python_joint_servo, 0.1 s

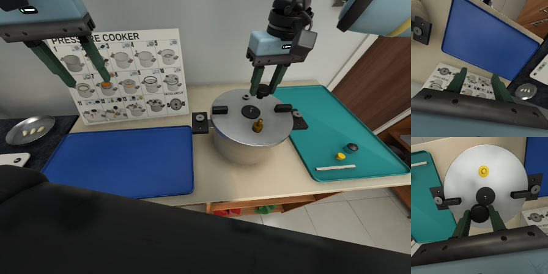R joints 138 21 -94 86 -69 96 -134, 511 -77 211, 0 -1 -100, -33 94 -1, 39. L joints 143 59 -83 112 116 -112 -94, 398 298 270, 0 0 -100, -46 89 0, 56. Torso joints 422. Base. Camera 178 14 422, 59 11 -80, 18 -98 0
right.servo_j([2.405, 0.359, -1.645, 1.493, -1.211, 1.670, -2.344])
right.gripper.move(0.039)
left.servo_j([2.496, 1.033, -1.457, 1.957, 2.030, -1.959, -1.637])
left.gripper.move(0.056)
torso.move(0.422)
base.move(0.000, 0.000, 0.000)

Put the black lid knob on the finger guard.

right.servo_j([2.398, 0.311, -1.634, 1.457, -1.214, 1.666, -2.408])
right.gripper.move(0.030)
left.servo_j([2.496, 1.033, -1.456, 1.957, 2.031, -1.959, -1.636])
